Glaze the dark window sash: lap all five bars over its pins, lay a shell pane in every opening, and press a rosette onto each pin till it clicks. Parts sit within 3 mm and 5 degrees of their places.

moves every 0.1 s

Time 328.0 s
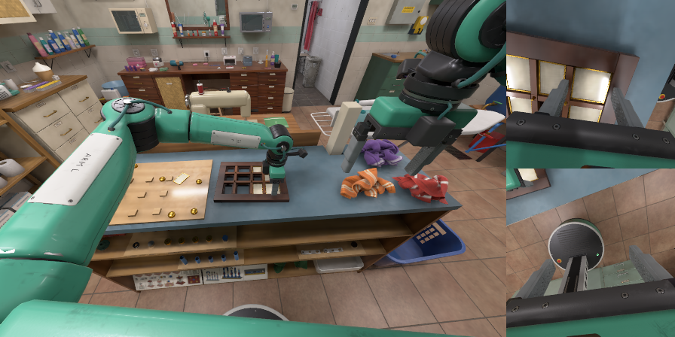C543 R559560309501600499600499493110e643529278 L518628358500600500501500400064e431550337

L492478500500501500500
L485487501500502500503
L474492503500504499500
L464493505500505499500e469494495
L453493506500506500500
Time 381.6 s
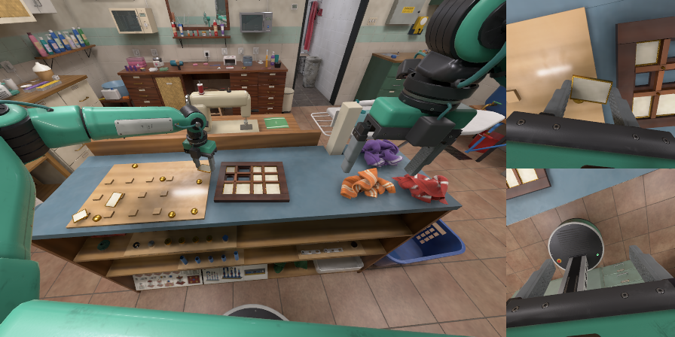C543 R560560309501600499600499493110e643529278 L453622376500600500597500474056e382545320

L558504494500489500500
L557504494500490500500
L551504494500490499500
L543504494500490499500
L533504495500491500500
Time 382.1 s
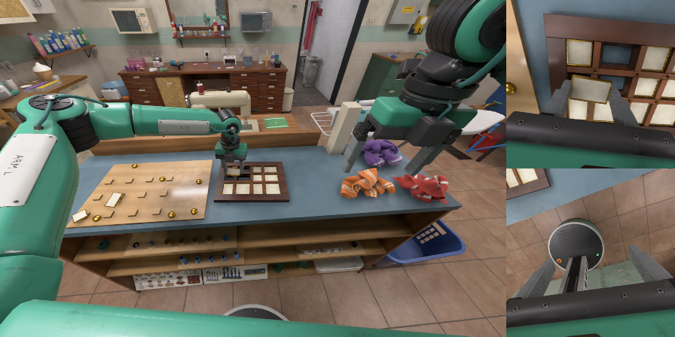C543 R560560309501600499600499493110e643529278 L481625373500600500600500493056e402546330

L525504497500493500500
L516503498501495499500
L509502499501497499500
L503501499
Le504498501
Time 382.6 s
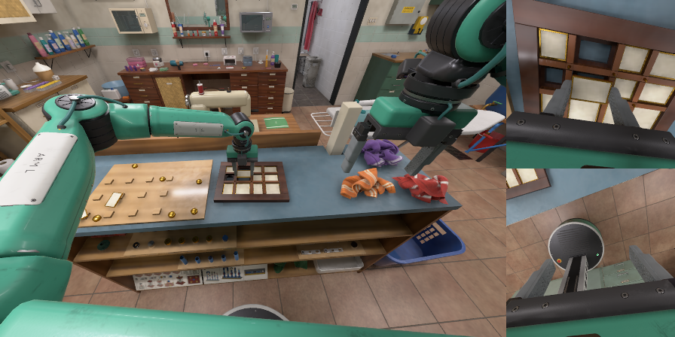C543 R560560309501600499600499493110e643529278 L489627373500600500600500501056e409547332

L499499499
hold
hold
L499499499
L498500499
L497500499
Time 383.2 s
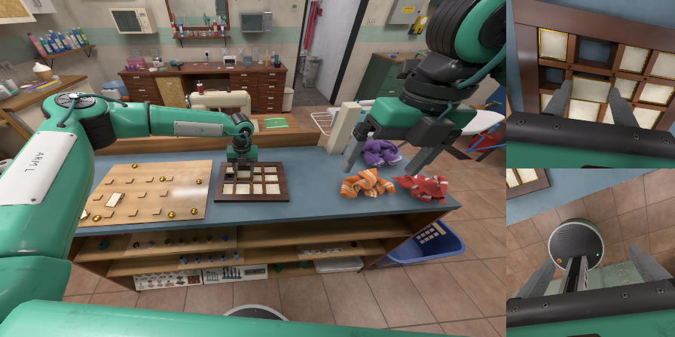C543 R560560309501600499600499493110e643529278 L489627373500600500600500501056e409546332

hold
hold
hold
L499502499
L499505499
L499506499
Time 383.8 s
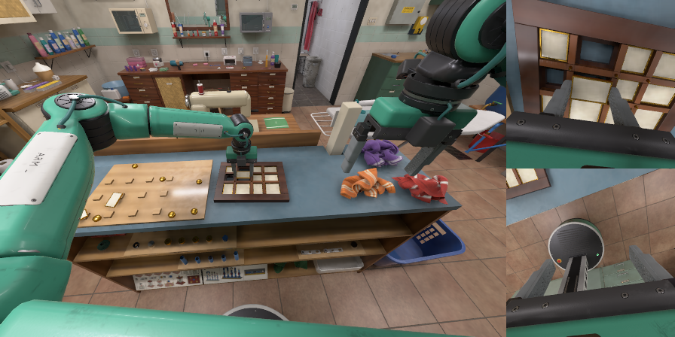C543 R560560309501600499600499493110e643529278 L488628373500600500600500501056e408547332

L499506499
L499505499
L500503499
L500501499
hold
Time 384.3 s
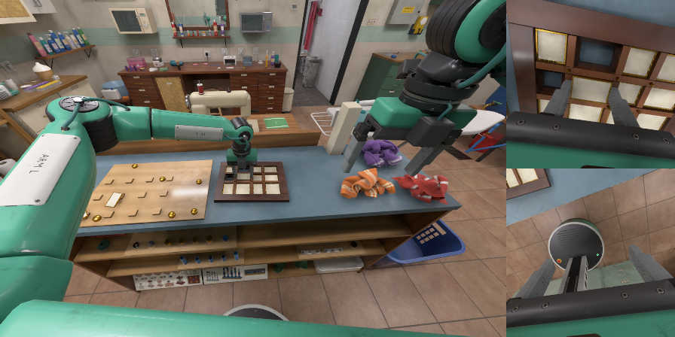C543 R560560309501600499600499493110e643529278 L489631373500600500600500501056e409548333

hold
hold
L499499499500500500510
L499499499500500500508
hold
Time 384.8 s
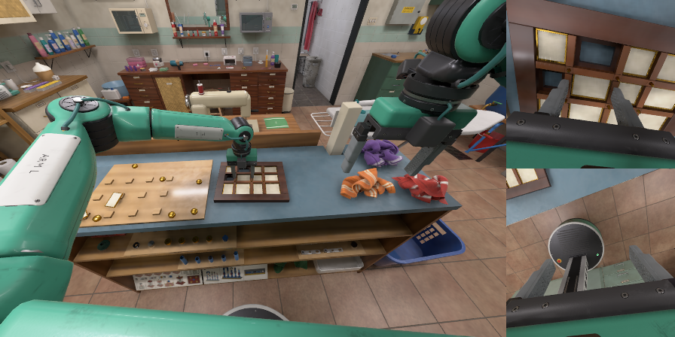C543 R560560309501600499600499493110e643529278 L489631373500600500600500501064e409548333

hold
hold
hold
L499487499
L498476498
L493478497
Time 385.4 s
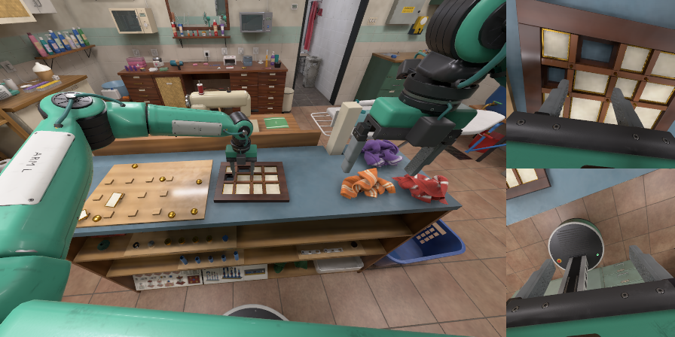C543 R560560309501600499600499493110e643529278 L488625372501600500600499501064e408546332

L485488495501500500496
L474493493501501500500
L463493491502501500496
L453493489503502500500
L447493487503502500496
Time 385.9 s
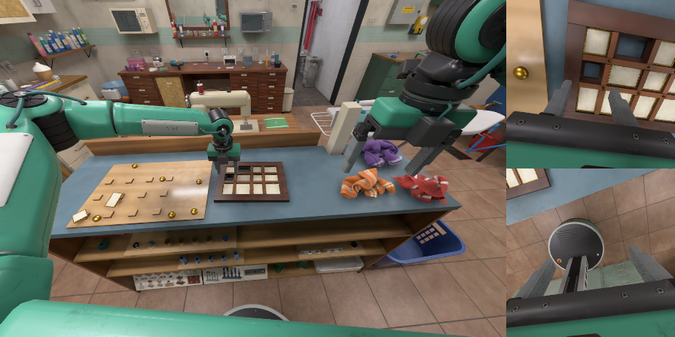C543 R560560309500600499600499493110e643529278 L471621368501600504600499498052e393543326

L444495486503502500500e454496472
L444495486503502500500
L444496485503502501500
L444497486503501501500
L444498486503501500500
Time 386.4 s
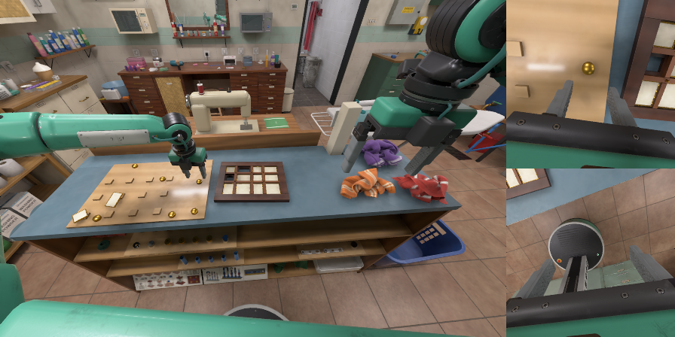C543 R560560309501600499600499493110e643529278 L442620361501600510600500496052e368543308

L444498486503502500497e460508457
L444498486503502500500e464506455
L444499486503502500500
L444500486503502500500
L445501485503502501500
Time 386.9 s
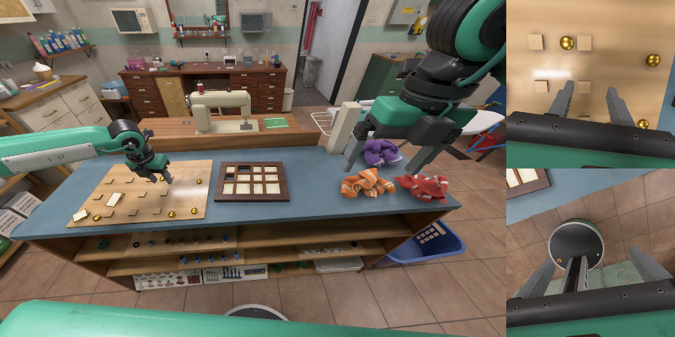C543 R560559309501600499600499493110e643529279 L413619354502599515600499492049e349548283

L445501485503502501500
L445502486503501500500
L444503486503501500500
L446503486503502500500
L452504488503502500500
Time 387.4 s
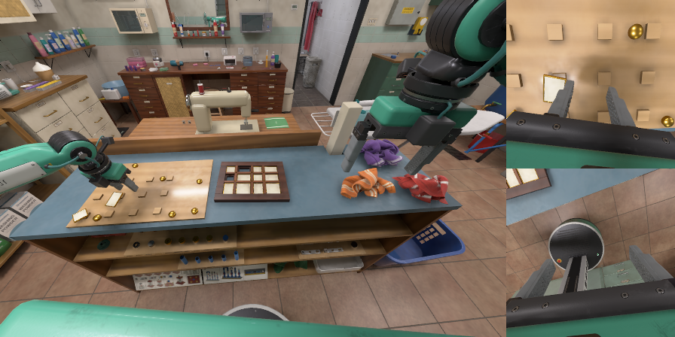C543 R560559309501600499600499493110e644529279 L384621347503598520599499488049e339558257

L460504489502502500500
L468504492
L476503493501501500500
L485503495
L492502497
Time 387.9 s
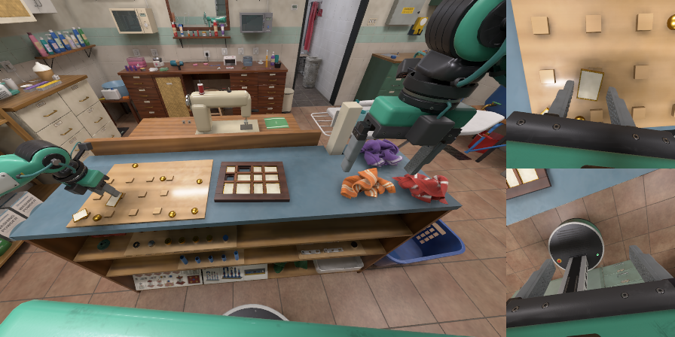C543 R560559309501600499600499493110e644529279 L371624344504597522599499486049e338563244

L497501498
hold
hold
L501498499
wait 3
L502498500
hold
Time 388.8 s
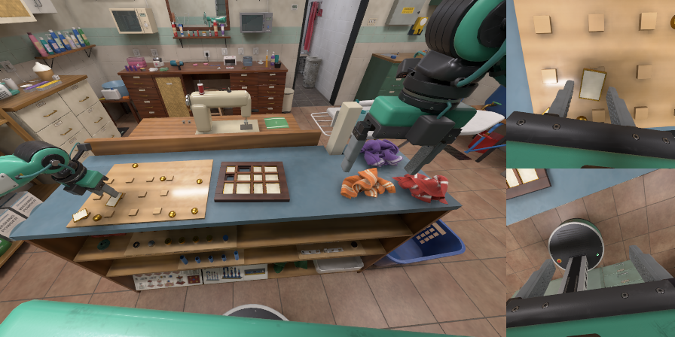C543 R560559309501600499600499493110e643529279 L370624344504597522599499486049e338563244

hold
hold
L503503498
L504507497501500501500
L503509497
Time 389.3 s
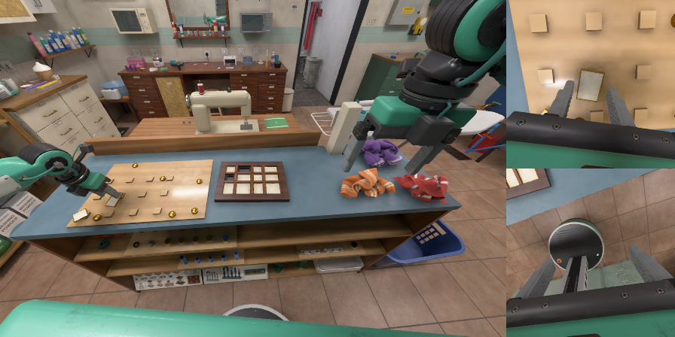C543 R560559309501600499600499493110e643529279 L372626344503597523599500486049e338563244

L501509498
L501509499
L501509500500500500500
L501507500
L500503499
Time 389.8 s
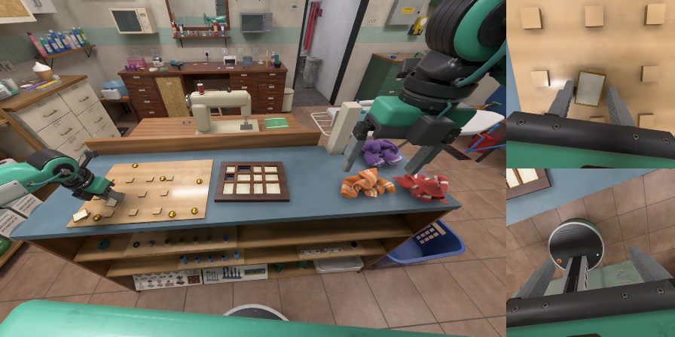C543 R560559309501600499600499493110e643529279 L372631344503597523599500486049e338563245

hold
hold
L501499499500500500496
hold
L501499499500500500496
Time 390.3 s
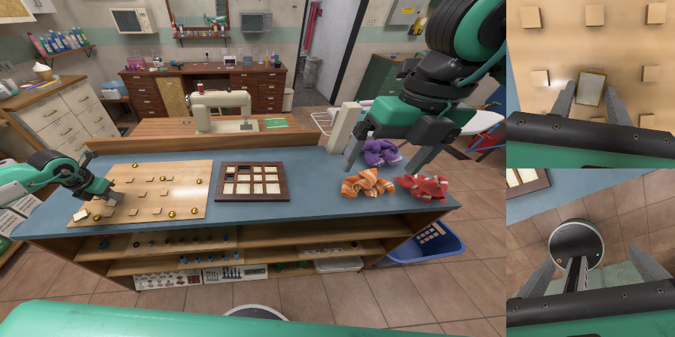C543 R560559309501600499600499493110e643529279 L372631344503597523599500486045e338563245

hold
L501498499500500500496
hold
L501499499500500500496
hold
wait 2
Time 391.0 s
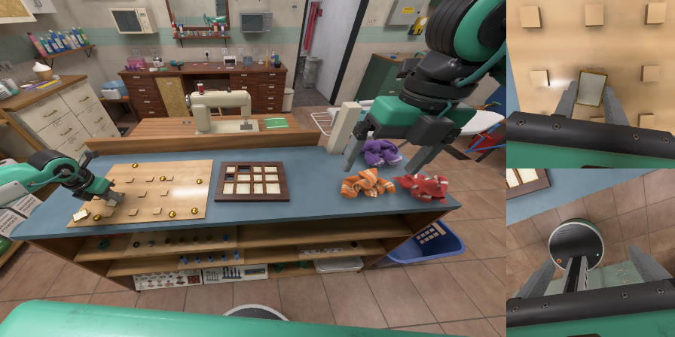C543 R560559309501600499600499493110e643529279 L372631344503597522599500486038e338563245

L500486499
L501476499
L507478501500502500500
L516487504499505500500
L527492509499508501500
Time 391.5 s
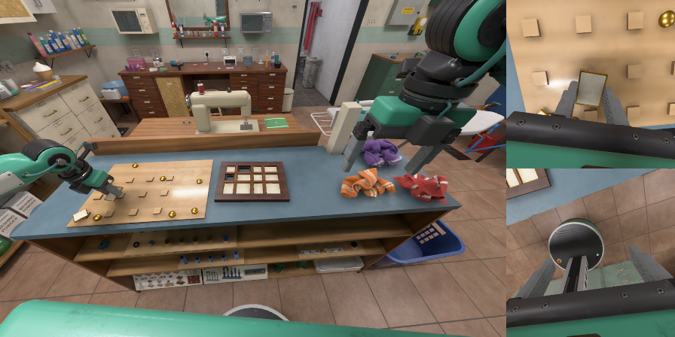C543 R560559309501600499600499493110e643529279 L376623345504597522598500482038e338562246

L536494512498511501500
L546494515497515501500e508482541
L554494517497517501500e511477549
L557494518498518501500e515476552
L557495517498518501500
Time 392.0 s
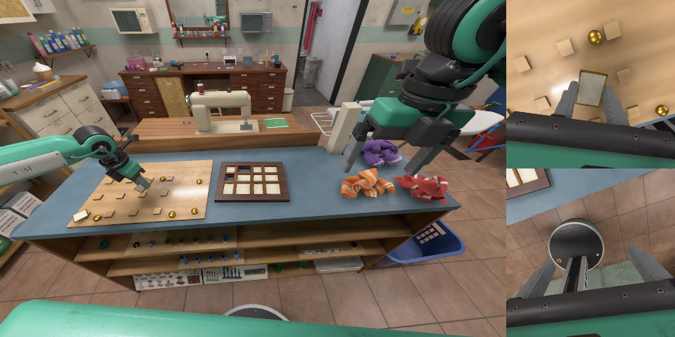C543 R560560309501600499600499493110e643529279 L401621354507598516589500455038e342553268

L556496518497518501500
L556497518497518501500
L556498518498518501500
L556499517498518501500e535487551
L556499518498519502500e539487550
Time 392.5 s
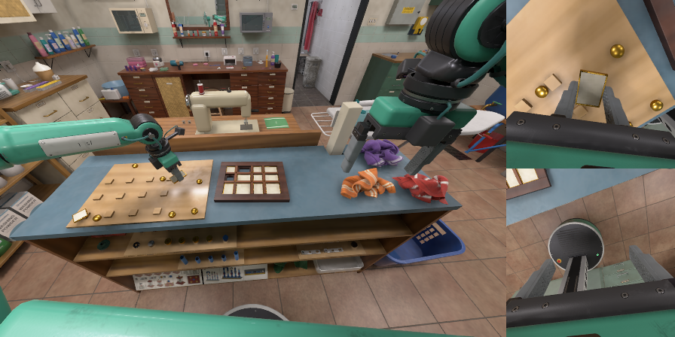C543 R560559309501600499600499493110e643529279 L430620364508599508570500429038e357546295

L555500518499518502500e542492548
L555501518499518502500e544496545
L555502518499518502500e548497543
L555502518499518502500
L554503519499518502500
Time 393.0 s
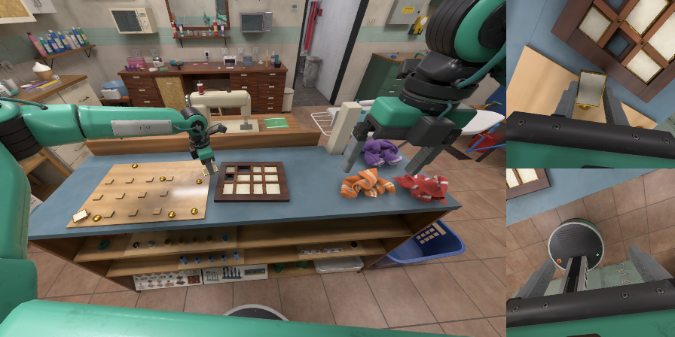C543 R560560309501600499600499493110e643529278 L458622374506600503543500410038e380543317

L554505518499518503500
L553505518499518503500
L547505516500518502500
L540505514500517501500
L531505510500515501500
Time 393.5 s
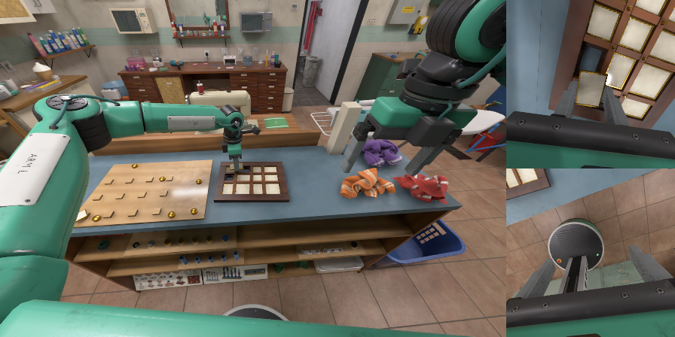C543 R560560309501600499600499493110e643529278 L483625383501600499512499401038e405547331

L523504507501512501500
L514504505501508501500
L508503503500505500500
L503501501500502500500
hold
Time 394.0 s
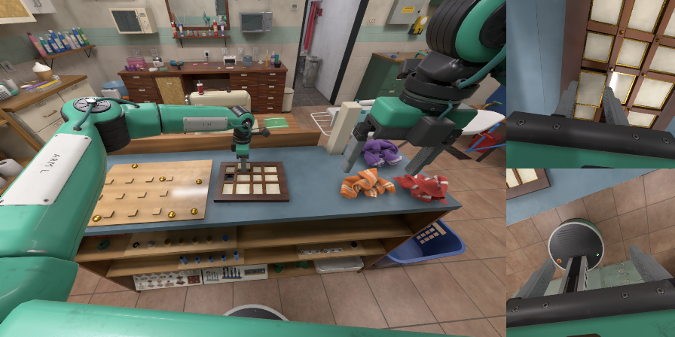C543 R560560309501600499600499493110e643529278 L489627385500600500501500400038e414549334

hold
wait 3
L497500499
hold
hold
hold
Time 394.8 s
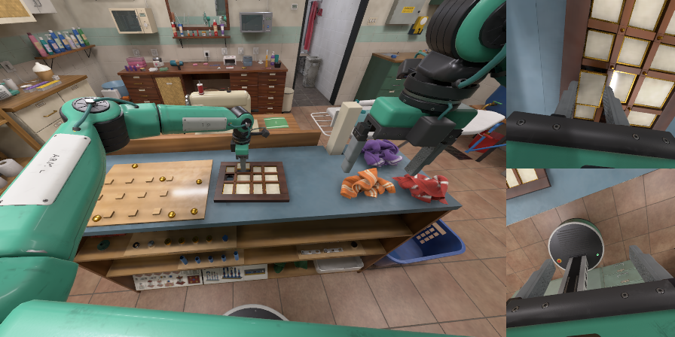C543 R560560309501600499600499493110e643529278 L488627385500600500501500400038e413549334

L500501498e504499501
L500504498
L500506499
L499506499
L499505499
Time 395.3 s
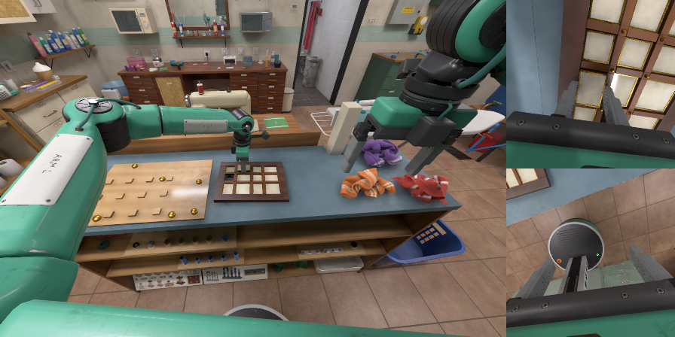C543 R560560309501600499600499493110e643529278 L489630385500600500501500400038e414549334

L499503499
hold
L500500499
hold
hold
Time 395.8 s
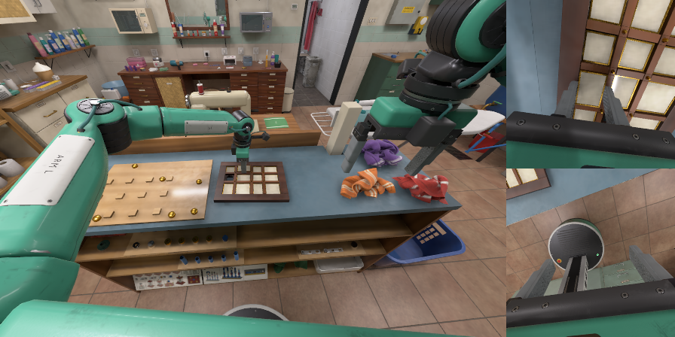C543 R560560309501600499600499493110e643529278 L489631385500600500501500400038e414550334

L499499499500500500510
L499499499500500500507
hold
hold
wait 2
L499487499
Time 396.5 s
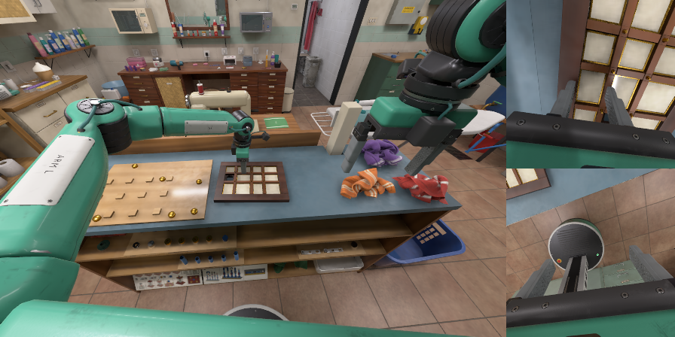C543 R560560309501600499600499493110e643529278 L489630385500600500501500400045e414550334

L498476498
L493478496
L485488493500498500504
L474493489500496500500
L465493486500494500500
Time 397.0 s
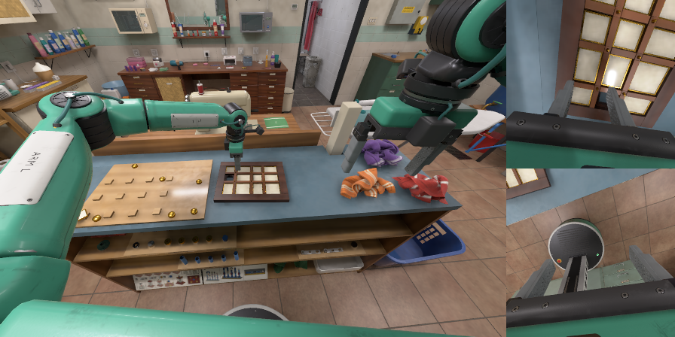C543 R560560309500600499600499493110e643529278 L481622382500600500505500400049e408545332

L455493481500493500500
L449493477500492500500e453492478
L445494476500492500500e452491474
L446494476500492500500
L446496477500492500500
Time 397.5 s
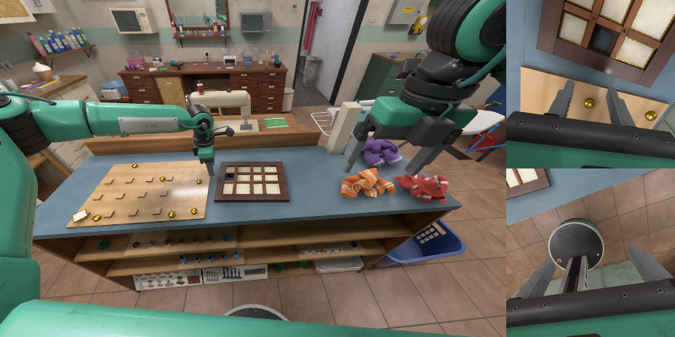C543 R560559309501600499600499493110e643529278 L458620372500600500518500402049e383541320

L446496477500492500500
L446497476499491501500
L446497476499491501500
L446498477500492500500e463503460
L447498477500492500500
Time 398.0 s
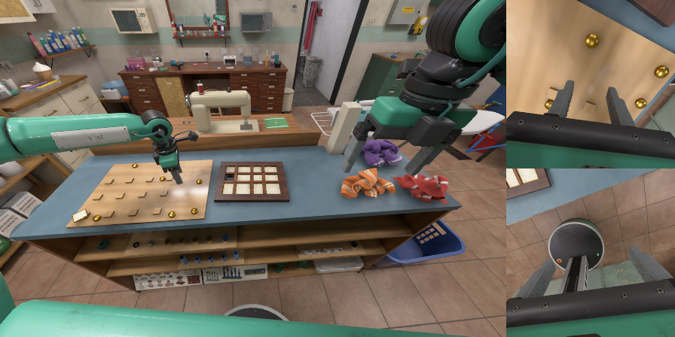C543 R560559309501600499600499493110e643529278 L427619359501600501534500406049e361543300

L447498476500492501500
L446499476500491501500
L446500476500491500500
L446500476499492500500
L447500477499492501500
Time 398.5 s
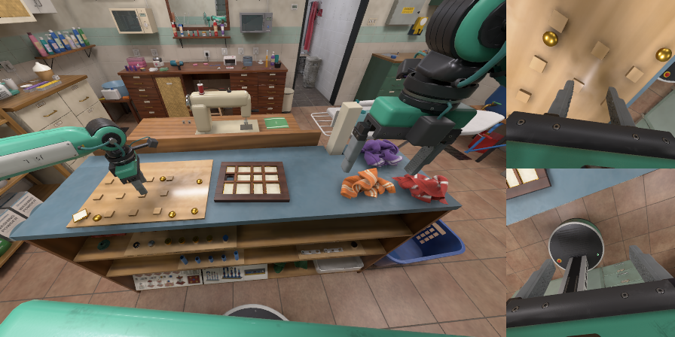C543 R560559309501600499600499493110e643529279 L399619346501600500548500412049e345551275

L447501477500492501500
L447502477500491501500
L447502476500491500500
L447502476500492500500
L448503476500492501500
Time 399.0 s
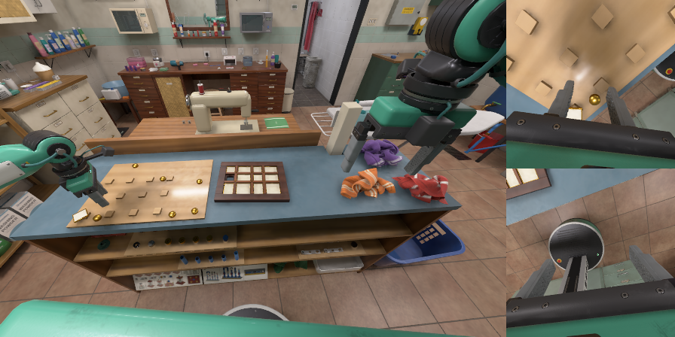C543 R560559309501600499600499493110e644529279 L371620335501600500560500420049e338561250

L454503479500492501500
L462503483500492501500e500513475
L470504486500493500500e501512483
L477503489500494500500e501510488
L485502492500496500500
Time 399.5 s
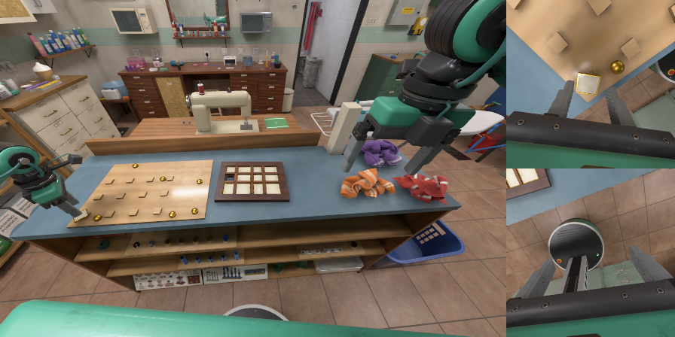C543 R560560309501600499600499493110e644529279 L354623327501600500570500429049e338568236

L492502495500498501500
L497500498500499501500
hold
hold
L501499499
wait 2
L502499499
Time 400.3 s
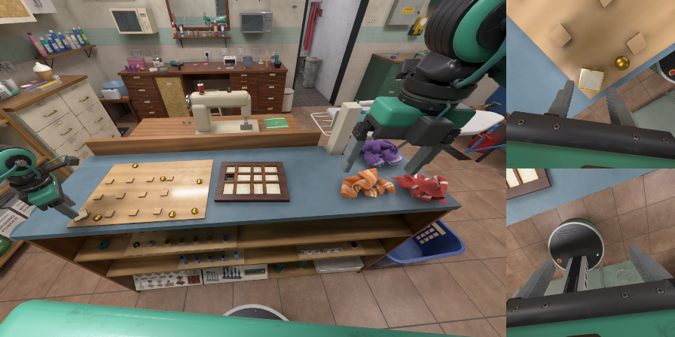C543 R560559309501600499600499493110e644529279 L353624327500600500571500430049e338569234

L503499499
hold
hold
hold
L501507499
L501516499
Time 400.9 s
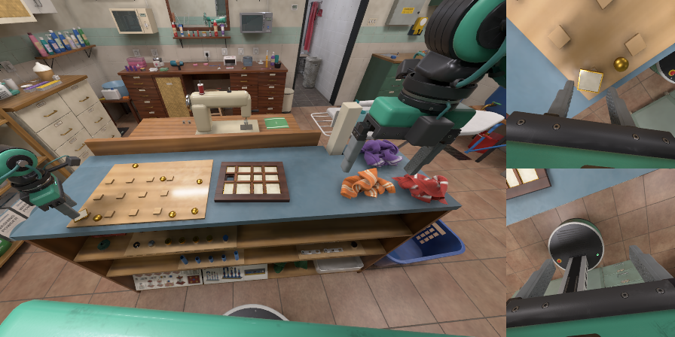C543 R560560309501600499600499493110e643529279 L353625327500600500571500429049e338569235

L500517499
L500512500
L501507499
L502503499
hold
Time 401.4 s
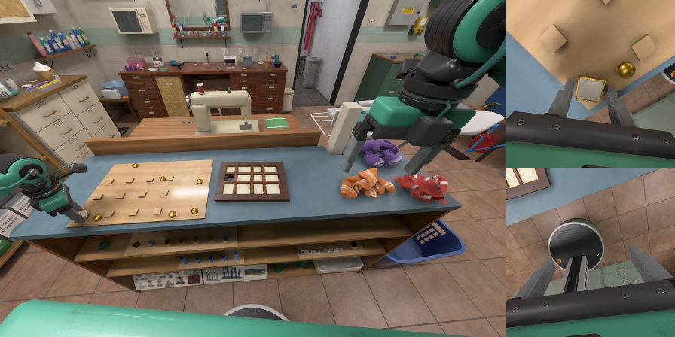C543 R560560309501600499600499493110e644529279 L353631327500600500571500430049e338568235

hold
L500498499500500500496
hold
hold
L501499499500500500496
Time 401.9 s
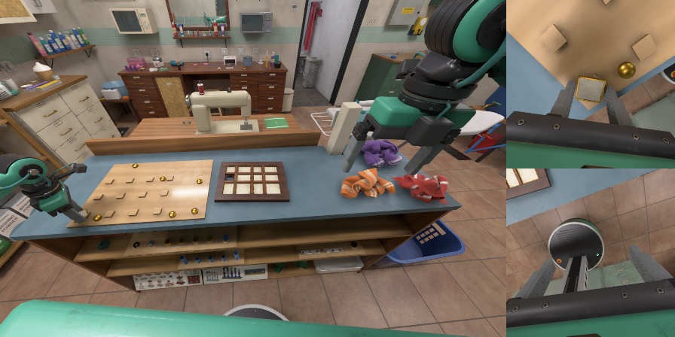C543 R560560309501600499600499493110e644529279 L353631327500600500571500430041e338568235

hold
L501499499500500500496
hold
L501499499500500500496
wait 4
L501487499
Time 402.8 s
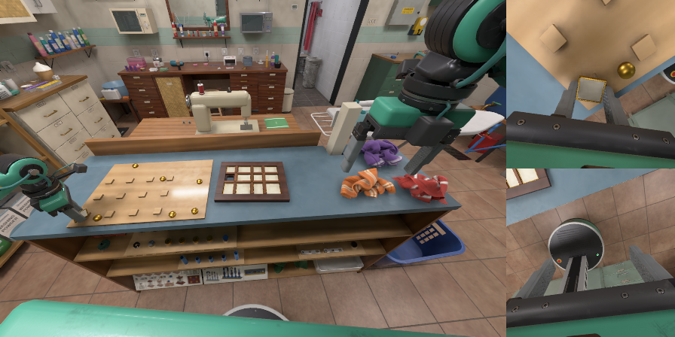C543 R560560309501600499600499493110e644529279 L353631327500600500571500430038e338568235

L502476499
L507478501500501500500
L514487504500502500500
L524492509500504501500
L534493512500506500500
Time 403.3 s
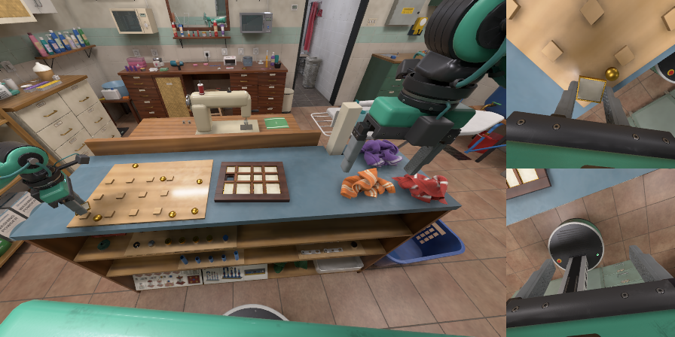C543 R560559309501600499600499493110e644529279 L360623330500600500568500427038e338566238

L544493515500508500500
L550494517500509500500
L552495518500509500500
L553496519500509499500
L552497519501509499500e511478545
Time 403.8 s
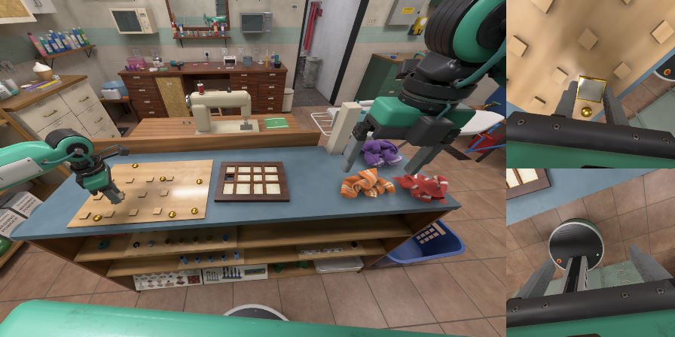C543 R560560309501600499600499493110e643529279 L386621339500600499556499417038e339558256

L553497518501509500500e514477548
L552496518501509500500e516479547
L553499518500509499500e520482549
L553499519500509499500
L552499519500509500500
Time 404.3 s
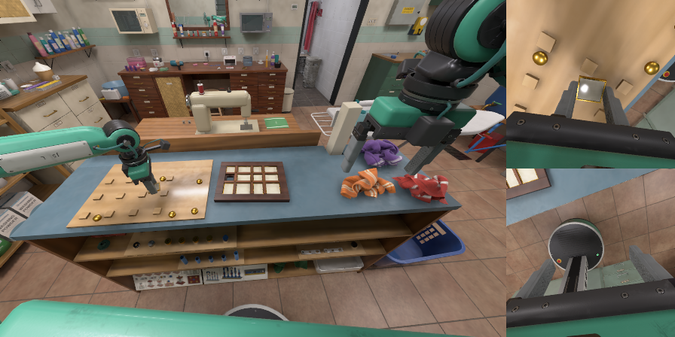C543 R560559309501600499600499493110e643529279 L413620349500600500541500409038e348548281

L552500518500509500500
L553501518500509499500
L552501519501509499500e535490544
L552502518501509500500
L552502518501509500500
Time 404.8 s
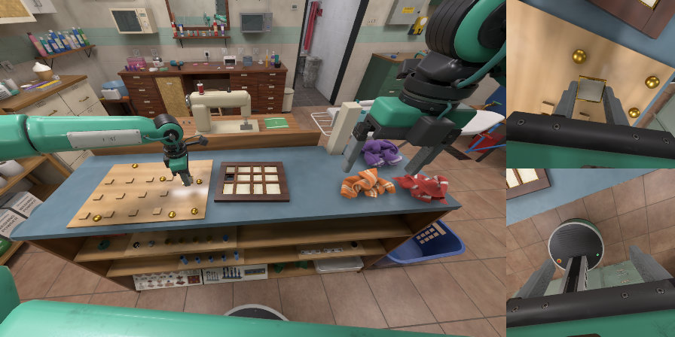C543 R560560309501600499600499493110e643529278 L440622359499600500526500403038e365542304

L552504518500509499500
L552504519500510499500
L550505518500509499500e545501533
L546505516501509500500
L538505513501509500500
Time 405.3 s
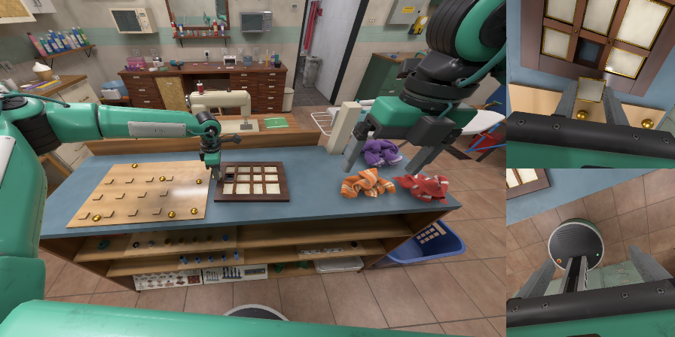C543 R560559309501600499600499493110e643529278 L465624369500600500509500400038e387542322

L530505510501508500500
L522505507500506499500
L514504504500504499500
L508502503
hold
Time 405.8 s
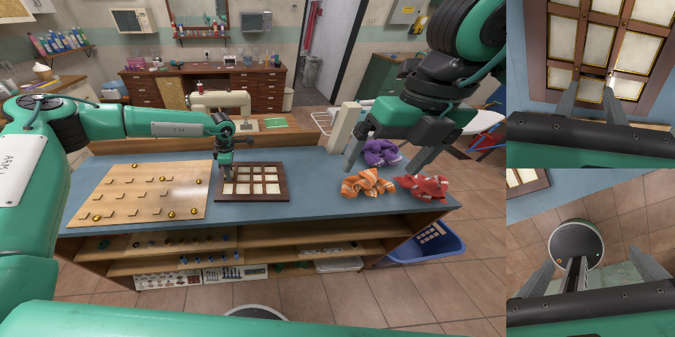C543 R560559309501600499600499493110e643529278 L474627372500600500501500400038e397545327

L500500499
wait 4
L499499499
L498499499
hold
hold
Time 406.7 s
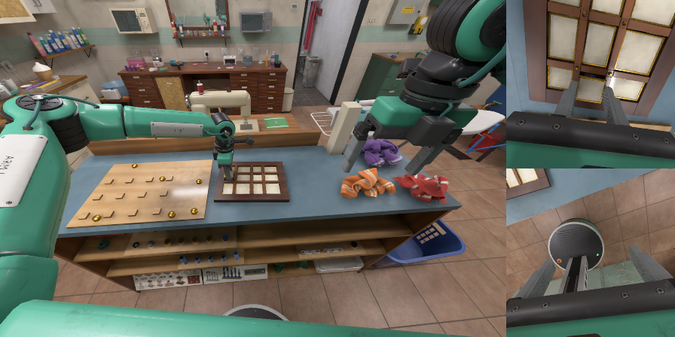C543 R560559309501600499600499493110e643529278 L474627372500600500501500400038e396545327

hold
L499502499
L499505499
L499507499
L499506499
